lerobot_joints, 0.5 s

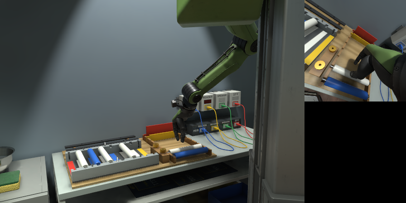R joints -47 45 101 -45 95, 174 -446 78, -6 14 -99, 52 -84 -15, 15, tips 14 26 124, 15 68 125, 6 44 74, -10 40 66. Torso joints 925. Base. Camera 66 615 437, 21 -96 -18, -98 -20 -3
{"j1.pos": -47.3, "j2.pos": 45.0, "j3.pos": 101.0, "j4.pos": -45.5, "j5.pos": 94.8, "grip.pos": 16, "thumb_x.pos": 14.5, "thumb_y.pos": 25.5, "thumb_z.pos": 124.5, "index_x.pos": 15.3, "index_y.pos": 68.0, "index_z.pos": 125.3, "middle_x.pos": 6.3, "middle_y.pos": 43.6, "middle_z.pos": 74.2, "ring_x.pos": -10.1, "ring_y.pos": 40.3, "ring_z.pos": 65.9, "t1.pos": 924.8, "forward.pos": 0.0, "left.pos": 0.0, "turn_left.pos": 0.0}

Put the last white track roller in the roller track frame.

{"j1.pos": -49.9, "j2.pos": 45.9, "j3.pos": 99.5, "j4.pos": -40.9, "j5.pos": 91.9, "grip.pos": 16, "thumb_x.pos": 14.6, "thumb_y.pos": 25.5, "thumb_z.pos": 124.5, "index_x.pos": 15.2, "index_y.pos": 67.6, "index_z.pos": 125.2, "middle_x.pos": 6.1, "middle_y.pos": 43.1, "middle_z.pos": 73.9, "ring_x.pos": -10.1, "ring_y.pos": 40.3, "ring_z.pos": 65.9, "t1.pos": 924.8, "forward.pos": -0.3, "left.pos": 0.0, "turn_left.pos": 0.0}
